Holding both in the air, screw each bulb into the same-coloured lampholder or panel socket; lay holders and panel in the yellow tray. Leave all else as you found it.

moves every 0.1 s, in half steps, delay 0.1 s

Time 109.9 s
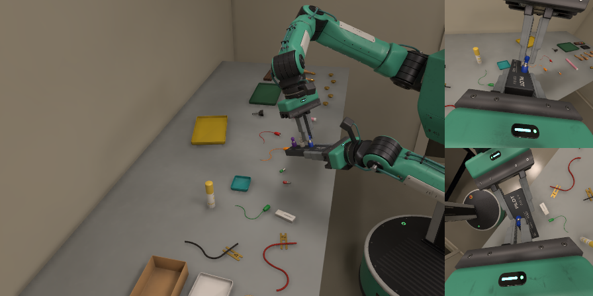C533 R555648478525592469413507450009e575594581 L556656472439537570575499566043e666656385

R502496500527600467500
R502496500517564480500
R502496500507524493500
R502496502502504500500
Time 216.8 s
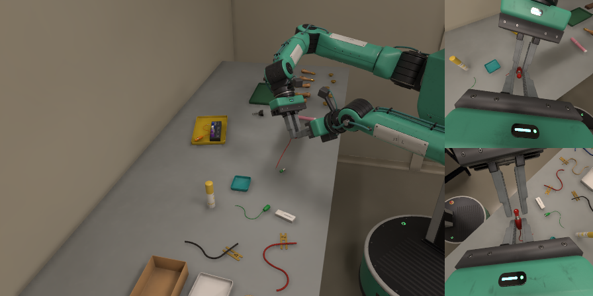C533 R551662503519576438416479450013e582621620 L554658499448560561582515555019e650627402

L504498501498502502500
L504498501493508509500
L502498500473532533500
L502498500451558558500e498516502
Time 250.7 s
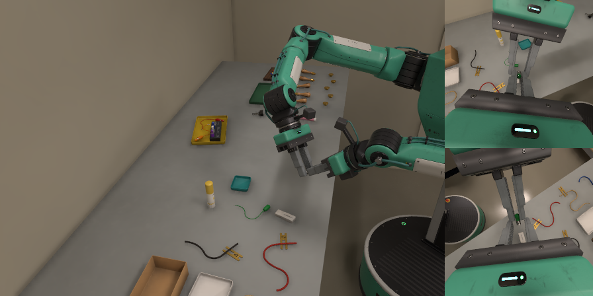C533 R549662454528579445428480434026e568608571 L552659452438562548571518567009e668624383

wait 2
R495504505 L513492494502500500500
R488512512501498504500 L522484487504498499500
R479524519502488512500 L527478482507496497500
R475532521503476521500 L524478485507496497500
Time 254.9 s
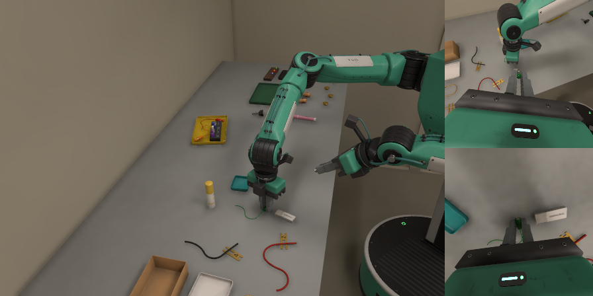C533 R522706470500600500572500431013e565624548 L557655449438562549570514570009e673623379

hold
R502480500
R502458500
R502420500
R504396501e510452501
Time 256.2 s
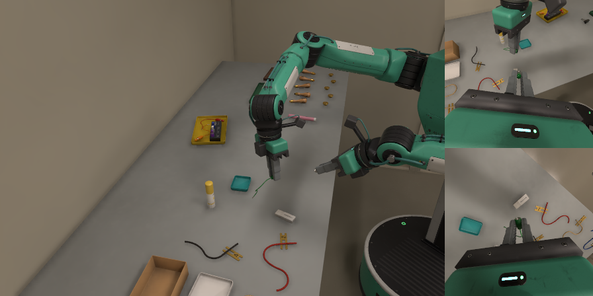C533 R530672466510598482531479407013e567609557 L557655449438562549570514570009e673623379

R537486481482564467500
R537486481485562465500
R537484481485560462500e498508526
R537484481488560458500
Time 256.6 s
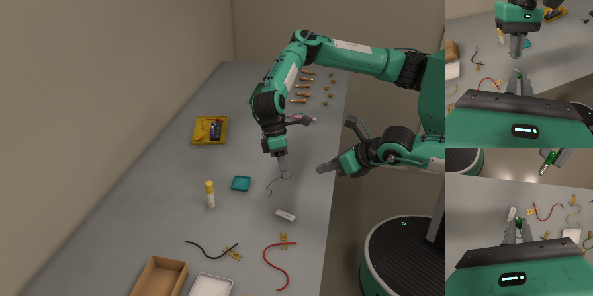C533 R537669462520591463481467408013e567610565 L557655449438562549570514570009e673623379

R537482483490558456500
R537482481492552456500
R537478479493542463500
R538474477496528473500
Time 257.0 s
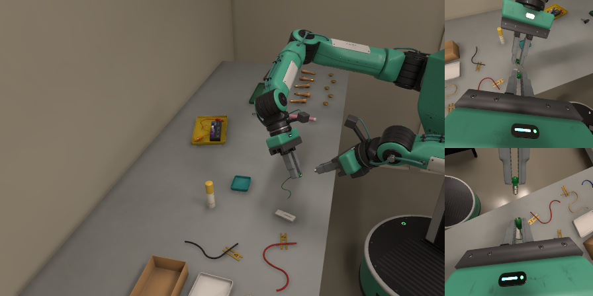C533 R544666458529580447437474427013e567611571 L557655449438562549570514570009e673623379

R531476482498514486500e498506498
R522480487499506496500e497510495
R513490494
R506496499500500500500
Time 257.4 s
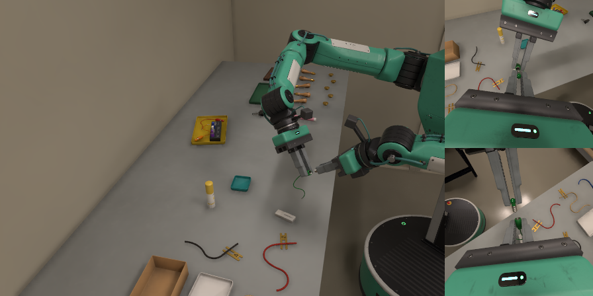C533 R550662454531576443428480434013e567612572 L557655449438562549570514570009e673623379

R502498500
hold
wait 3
L502498500
L500500502
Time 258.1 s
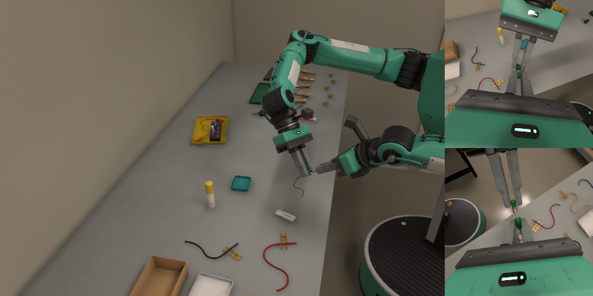C533 R550662454531576443428480434013e567612572 L557655449438562549570514570009e673623379

L498500502502500502500
L495502503
L495504503
L495504505
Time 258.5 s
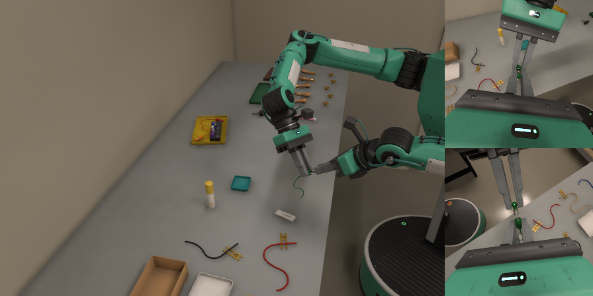C533 R550662454531576443428480434013e567612572 L556656449438561549570514570009e672624379

L495504505500498502500
L495504505
L497502504
L498502502
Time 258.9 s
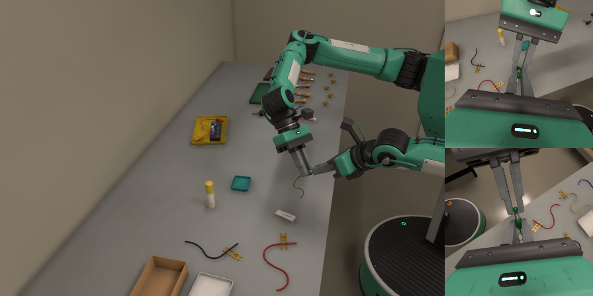C533 R549662454531576443428480434013e567612572 L554657450437560549569515571009e671624380

L500500502
hold
hold
hold
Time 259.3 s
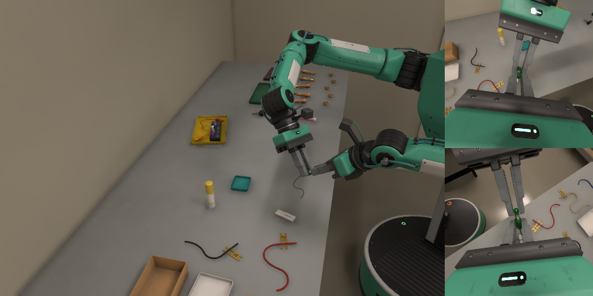C533 R549662454531576443428480434013e567612572 L554658451437561549569515571009e671624381

hold
L502498500500502502500
L502498500493510507500e498502502
L502498500466532527500
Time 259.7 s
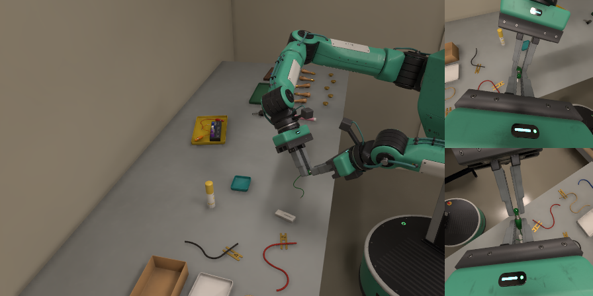C533 R549662454531576443428480434013e567612572 L554658451437560549570516570009e671624381

L502498502441556548500
L502498502427570556500
L502498500425572558500
L502498500425572560500e498524500
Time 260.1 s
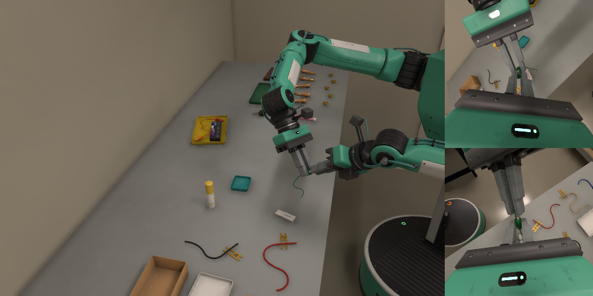C533 R549662454531576443428480434013e567612572 L554658451437561549576561522009e670627380

L502498500425572560500
L502496500425572560500
L500496500425572560500e493520503
L500498500425572560500
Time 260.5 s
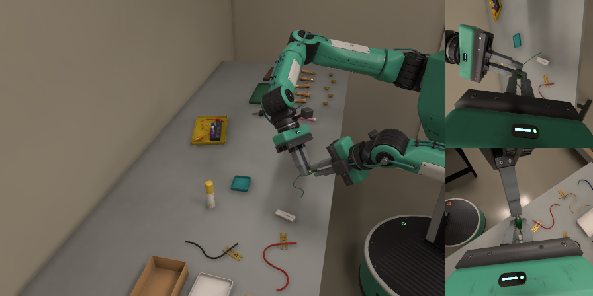C533 R549661454531576443428480434013e567612572 L554658451437560549536578449009e670632380

L500496502425572560500
L502498502425572560500e491518505
L502496502425572560500
L502496502427572560500
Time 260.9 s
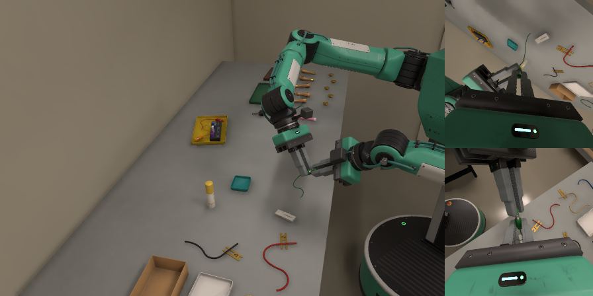C533 R549661454531576443428480434013e566612572 L554658451437561549478547414009e669635380

L502498502425572560500e493518503
L500496502425572560500
L500496502425572560500e493510505
L502494502425572560500
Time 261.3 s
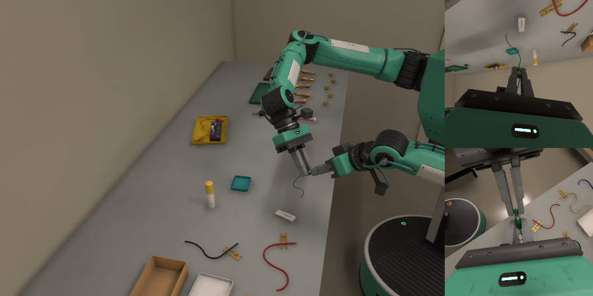C533 R549662454531576443428480434013e567612572 L554658451438561549426473439009e669638381

L502496502425572560500
L502496502427572560500e495508503
L502496502427572560500
L502496502425572560500
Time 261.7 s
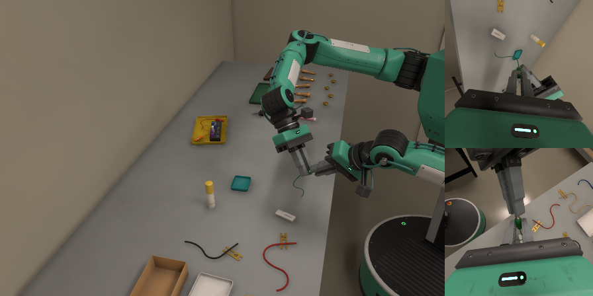C533 R549662454531576443428480434013e567612572 L554658451438561549434425508009e669639381

L501496504425572560500
L502498502427572560500e495508503
L502496502426574562500
L502496502425572560500
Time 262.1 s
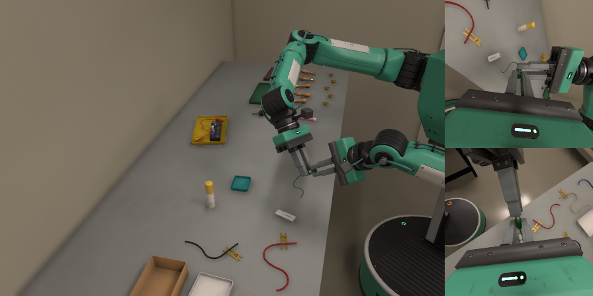C533 R549662454531576443428480434013e567612572 L553658451437561549489431572009e668640381

L502496502429568557500
L502498502456544536500
L502498502484518514500
hold
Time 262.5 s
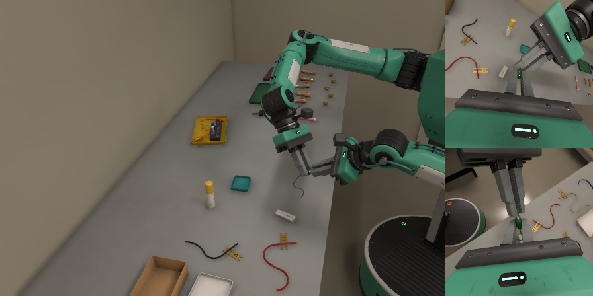C533 R549662454531576443428480434013e567612572 L553658451437561549538469587009e668642381

hold
L504498503504498501510
L504498503511490493500
L502498500536466473500e500494500
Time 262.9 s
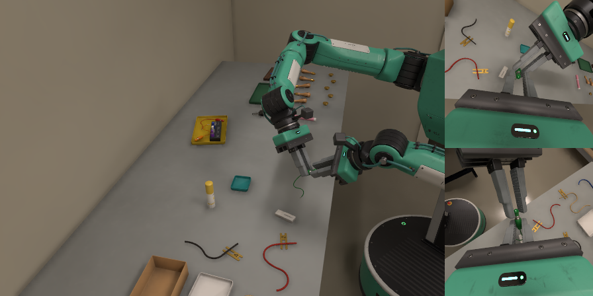C533 R550662454531576443428480434013e567612572 L553658451437560549537468587019e668642381

L502498498561442452500
L502498498573430444500
L504500501575428440500
L504498501577426440500e500494500
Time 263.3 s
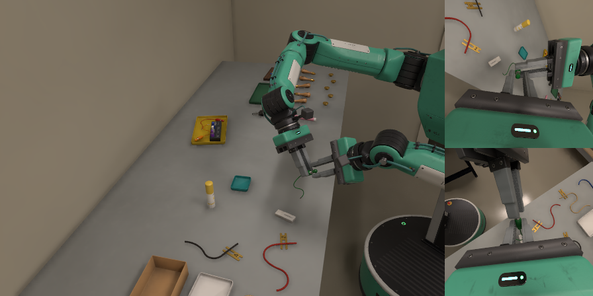C533 R550662454531576443428480434013e567612572 L553658451437560549494433574019e668641381

L502498500577426440500
L502496500577426440500
L504498501575428440500e498496502
L504498501575428440500
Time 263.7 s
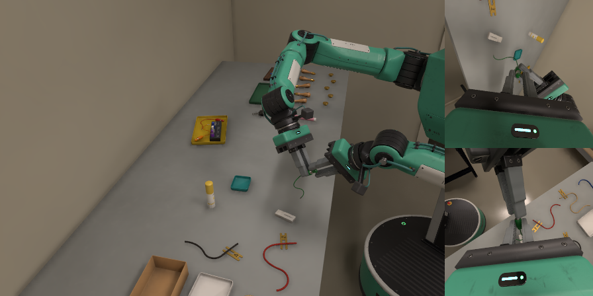C533 R550662454531576443428480434013e566612572 L553658451437560549432427502019e669640381

L502498500577426440500e500492500
L502498500577428440500
L504496499575428442500e498492500
L504498501575428440500
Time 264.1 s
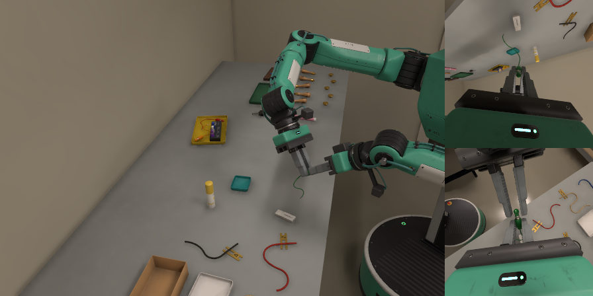C533 R550662454531576443428480434013e567612572 L553658451437560549425471440019e669638381

L504498501577426440500e498490502
L502500500577426440500
Re499502492 L502498500577426440500e500488502
L504498501577428440500
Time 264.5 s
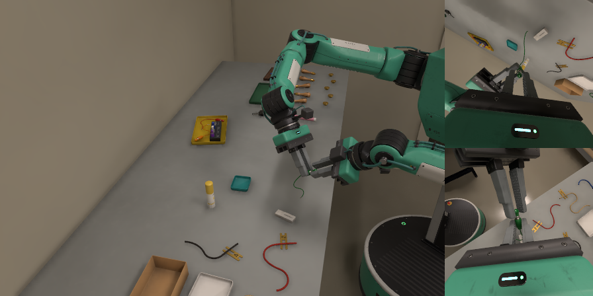C533 R550662454531576443428480434013e566611572 L553658451437560549478546414019e669636380

L504496501577428442500
L502496500575428442500e502486500
L502498500577428440500
L502498500577428440500
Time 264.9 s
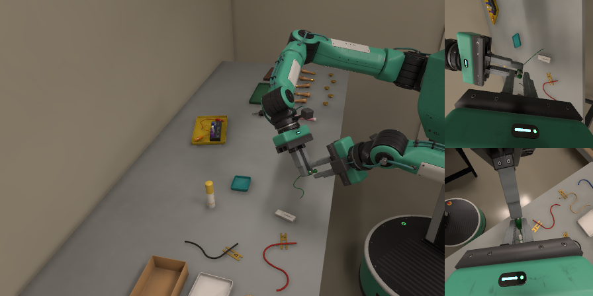C533 R550662454531576443428480434013e567612572 L553658451437560549543580457019e669633380

L504500499575428440500e502484500
L504498499577426440500
L504496501577426442500
L502498500577428440500e495480505
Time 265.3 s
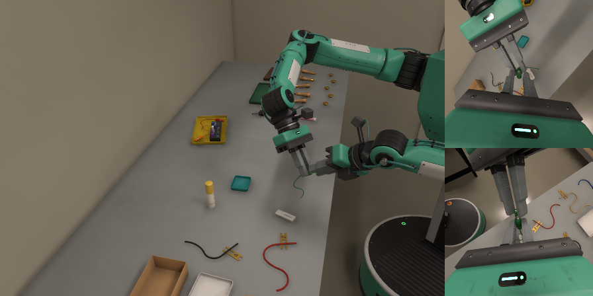C533 R550662454531576443428480434013e567612572 L554658451437560549577555532019e670629380

L502498500571432443500
L502496500546456464500
hold
hold
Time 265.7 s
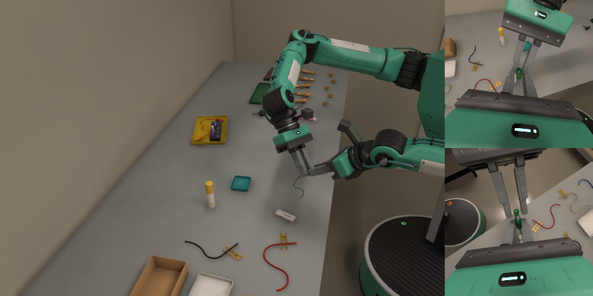C533 R550662454531576443428480434013e567612572 L553658451437560549566508575019e670624381

hold
L504498501498502502487
L504498501491508507500
L504498501466532527500
L502498500439558548500
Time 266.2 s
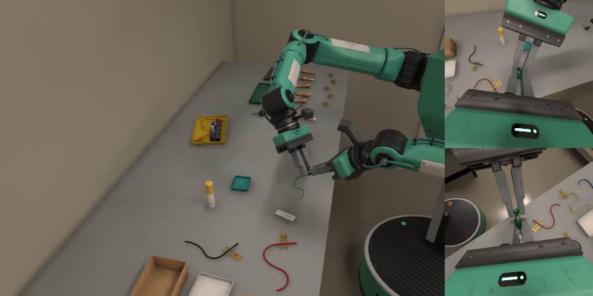C533 R550662454531576443428480434013e567612572 L553658451437560549568511573009e670624381

L502500500427570556500e494530501
L502498500425572560497
L502498500423574560497e496524501
L502498498423574560497
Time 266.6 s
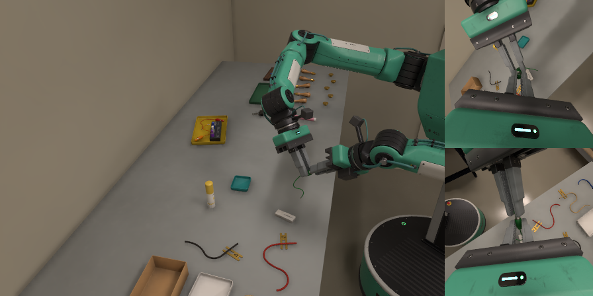C533 R549662454531576443428480434013e567612572 L554658451437560549577557528009e670629380

L500498498423572560497e493522503
L500498500424572562497
L500496500425572560500e498516502
L500496500425574560497
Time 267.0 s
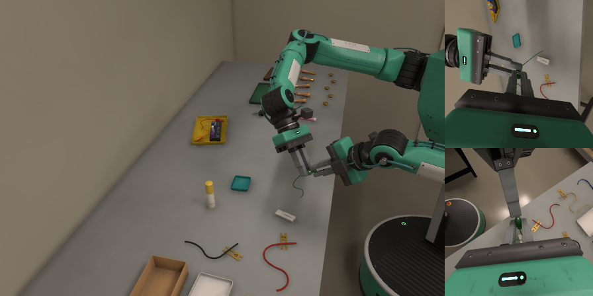C533 R549661454531576443428480434013e567611572 L554658451437561549533578446009e669633380

L500494500422574562497
L500496500424572562500e498512502
L500496502424572562497
L502494502424572562500
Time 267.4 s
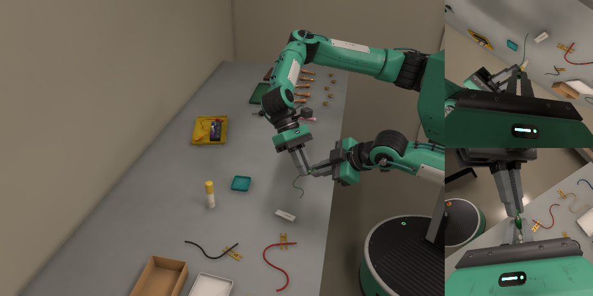C533 R549661454531576443428480434013e567612572 L554658451438561549474543414009e669636381

L502496502422574562500
L502494502422574562500e493512505
L501494504425572560500
L501494504425572560497e493506505
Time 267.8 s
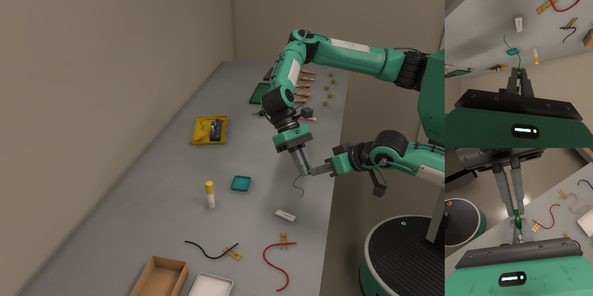C533 R549661454531576443428480434013e567612572 L553658451437561549424467444009e669639381

L501494504425572560497
L501496504424574562500
L501496504424574562500e493510505
L503496505424574562500
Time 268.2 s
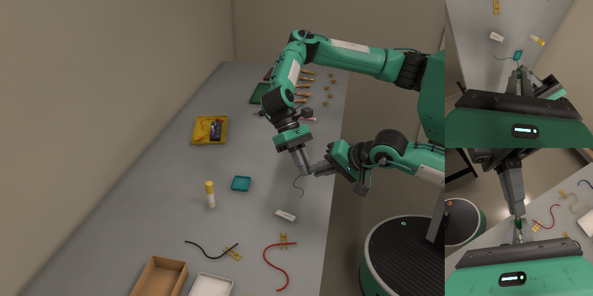C533 R549661454531576443428480434013e567612572 L553658451437561548438423515009e668640381

L503496505425574560500
L503496505425574560500e493508505
L504496503425574560500
L504498503429568557500
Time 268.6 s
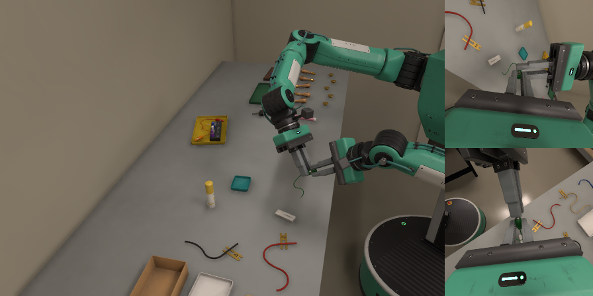C533 R550662454531576443428480433013e567612572 L553658451437561549488431571009e668641381

L504498503454544536500
L504498503484518514500
L504498503498504502497
L504498503500500500497
